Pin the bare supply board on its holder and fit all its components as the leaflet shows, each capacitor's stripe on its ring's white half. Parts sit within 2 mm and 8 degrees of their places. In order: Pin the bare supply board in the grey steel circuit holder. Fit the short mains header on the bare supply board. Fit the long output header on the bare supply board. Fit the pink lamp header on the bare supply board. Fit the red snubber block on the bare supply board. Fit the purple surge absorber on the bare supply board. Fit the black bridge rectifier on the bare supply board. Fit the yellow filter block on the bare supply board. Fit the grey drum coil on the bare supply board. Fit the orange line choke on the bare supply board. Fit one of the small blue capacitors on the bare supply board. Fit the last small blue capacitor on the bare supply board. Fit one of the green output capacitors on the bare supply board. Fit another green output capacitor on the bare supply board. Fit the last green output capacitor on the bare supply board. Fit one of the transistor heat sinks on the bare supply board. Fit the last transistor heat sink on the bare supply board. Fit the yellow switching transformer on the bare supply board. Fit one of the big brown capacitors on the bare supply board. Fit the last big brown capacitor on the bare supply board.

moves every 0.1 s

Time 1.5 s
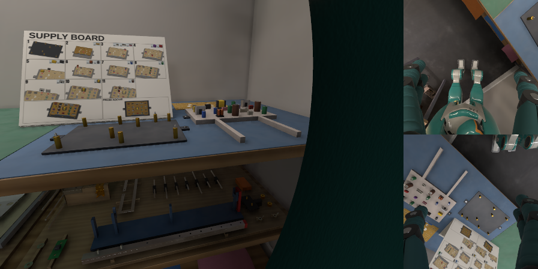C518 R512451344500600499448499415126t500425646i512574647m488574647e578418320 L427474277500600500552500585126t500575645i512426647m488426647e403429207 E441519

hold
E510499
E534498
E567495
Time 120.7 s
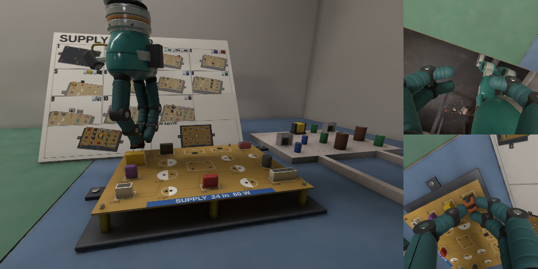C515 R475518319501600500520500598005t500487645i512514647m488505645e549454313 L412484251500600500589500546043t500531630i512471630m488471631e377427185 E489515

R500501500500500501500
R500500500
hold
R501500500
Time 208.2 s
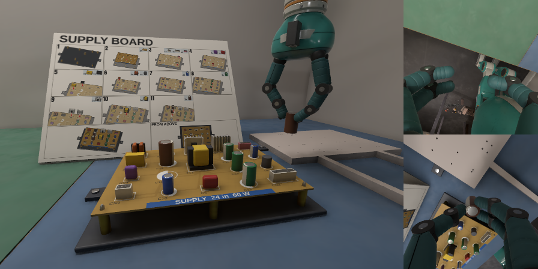C515 R538509326501600500579500439012t500485645i512514647m488516647e607444294 L412484251500600500589500546043t500531630i512471630m488471631e377427185 E489515

R453496477500462501500
R453497477500462500500
R454497477500462500500
R453497477500462500500
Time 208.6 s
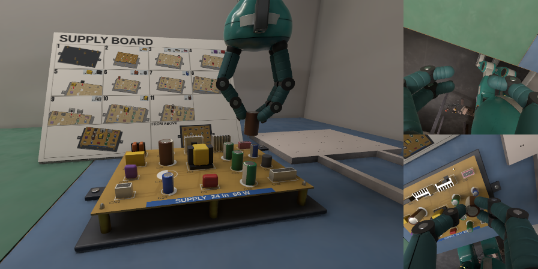C515 R517507315501600500600499493012t500485645i512514647m488516647e593443303 L412484251500600500589500546043t500531630i512471630m488471631e377427185 E489515

R453496477500462501500e459498516
R453496477499462501500e456498514
R455498478500463500500e456501512
R458506479500465500500e458505510
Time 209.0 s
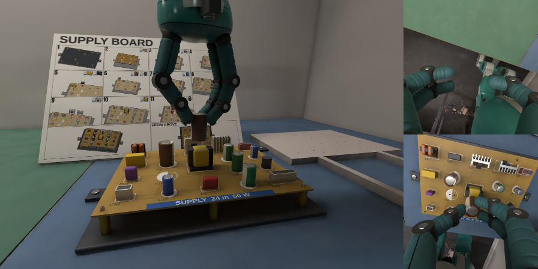C515 R497507305501600500587499549012t500485645i512514647m488516647e574443309 L412484251500600500589500546043t500531630i512471630m488471631e377427185 E489515

R464513482500471501500
R478518489500483501500
R493521496500494500500
R500513500
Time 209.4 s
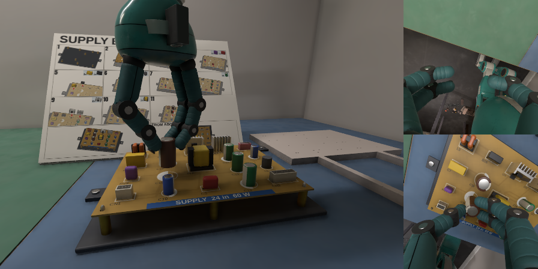C515 R489514301501600500574499567012t500485645i512514647m488516647e563448312 L412484251500600500589500546043t500531630i512471630m488471631e377427185 E489515

hold
R500500500
hold
hold
R500502500500499500500
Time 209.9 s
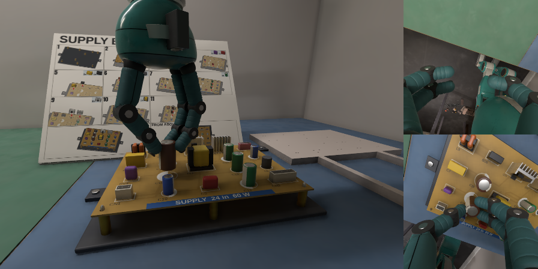C515 R489515301500600500574499567012t500485645i512514647m488516647e563448312 L412484251500600500589500546043t500531630i512471630m488471631e377427185 E489515

R500503500
R500503499500499500500
R500504499
R500505500
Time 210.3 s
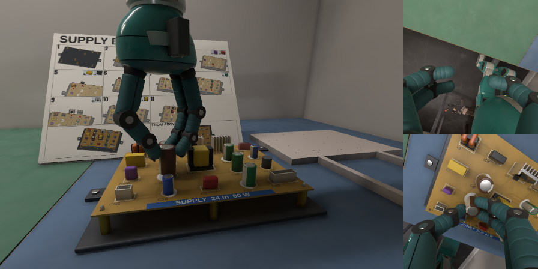C515 R489516301500600500573499568012t500485645i512514647m488516647e563449312 L412484251500600500589500546043t500531630i512471630m488471631e377427185 E489515

R500506500
R500504500
hold
hold
Rt500505498i500496499m500495498
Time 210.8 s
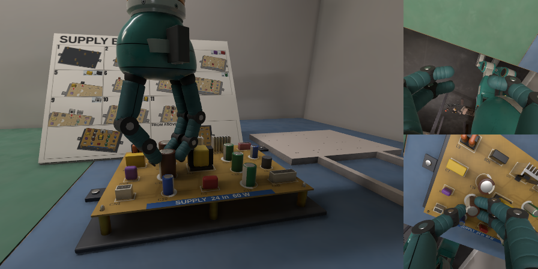C515 R489518301500600501573499568012t500485645i512514647m488516647e563450312 L412484251500600500589500546043t500531630i512471630m488471631e377427185 E489515

Rt500499500i500499500m500499500
Rt500499500i500502500m500502500
Rt500498500i500503500m500503500
Rt500497500i500504500m500504500
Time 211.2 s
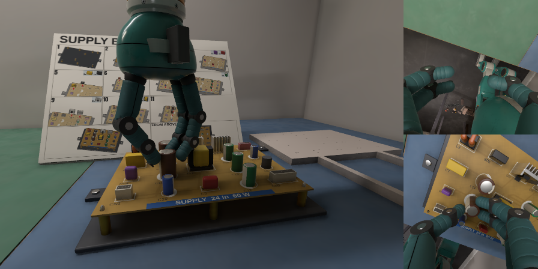C515 R489518301500600501573499568016t500483646i512515647m488517647e563450312 L412484251500600500589500546043t500531630i512471630m488471631e377427185 E489515

Rt500496500i500504500m500504500
Ri500504500m500502500
hold
hold
hold
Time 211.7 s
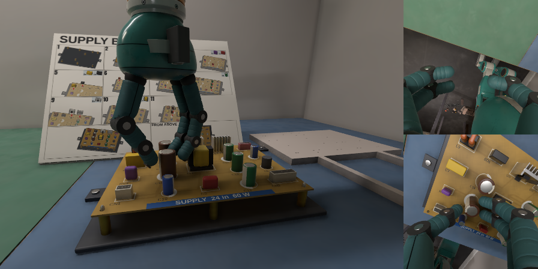C515 R489518301500600500573499568024t500479646i512520647m488520647e563450312 L412484251500600500589500546043t500531630i512471630m488471631e377427185 E489515

R500497500
R500493500
R500489500
R500488500
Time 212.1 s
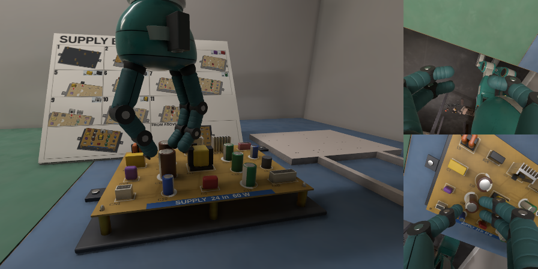C515 R489514301500600501574499568024t500479646i512520647m488520647e563449312 L412484251500600500589500546043t500531630i512471630m488471631e377427185 E489515

R499491500
hold
hold
hold
R500491500t500492500i500508500m500507500
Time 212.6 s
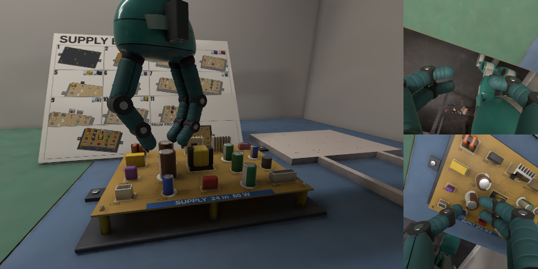C515 R489512301500600500574499568024t500479646i512520647m488521647e563448312 L412484251500600500589500546043t500531630i512471630m488471631e377427185 E489515

R501480501t500487500i500513500m500513500
R505471503t500488500
R511468507e514481494
R522474515
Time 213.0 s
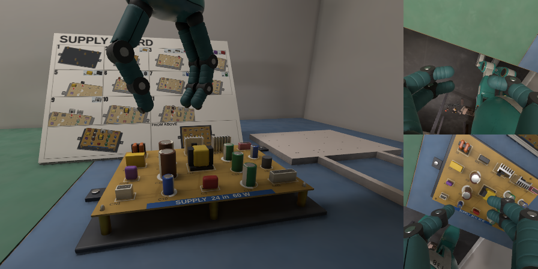C515 R492500304500600501574499568049t500467646i512532647m488533647e566441310 L412484251500600500589500546043t500531630i512471630m488471631e377427185 E489515

R533484522
R540492526499500500500
R543496528
R543498528
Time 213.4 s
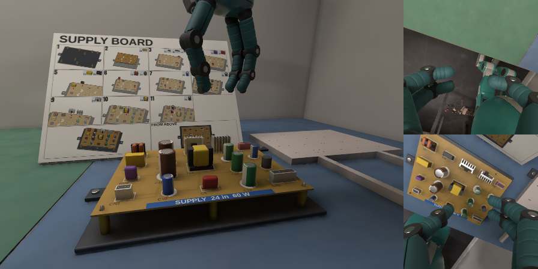C515 R510496315500600500574500568050t500466646i512533647m488533647e582441307 L412484251500600500589500546043t500531630i512471630m488471631e377427184 E489515

R542498528
R542498528e533500485
R542497528
R543497528
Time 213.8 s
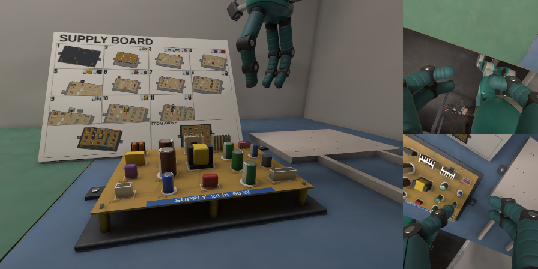C515 R528494328500600500573501568050t500466646i512533647m488533647e597442301 L412483251500600500589500546043t500531630i512471630m488471631e377427185 E489515

R543497528
R541498527
R538498525
R530498520
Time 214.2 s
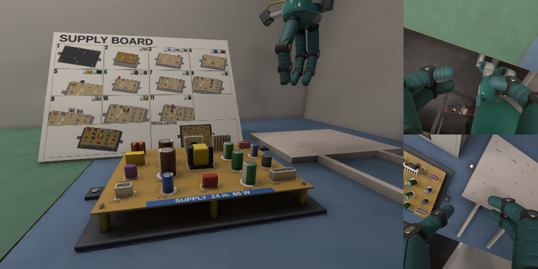C515 R546493339500600499574501568050t500466646i512533647m488533647e606444296 L412483251500600500589500546043t500531630i512471630m488471631e377427184 E489515

R520499514
R510500507
hold
hold
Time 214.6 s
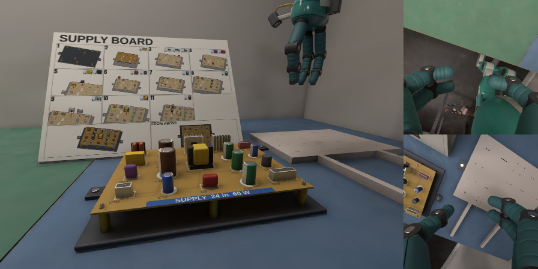C515 R550493342500600500574500568050t500466646i512533647m488533647e607444294 L412483251500600500589500546043t500531630i512471630m488471631e377427185 E489515

hold
hold
hold
hold
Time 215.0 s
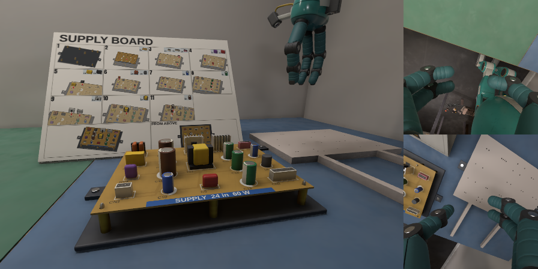C515 R550493342500600500574500568050t500466646i512533647m488533647e607444294 L412483251500600500589500546043t500531630i512471630m488471631e377427185 E489515

hold
hold
hold
hold
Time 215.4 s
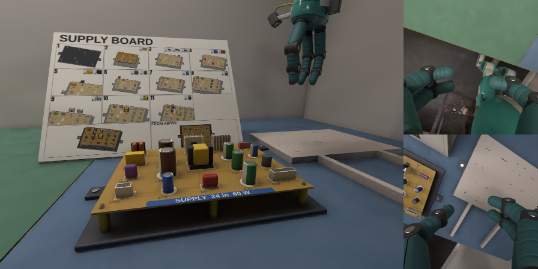C515 R550493342500600500574500568050t500466646i512533647m488533647e607444294 L412483251500600500589500546043t500531630i512471630m488471631e377427185 E489515

done
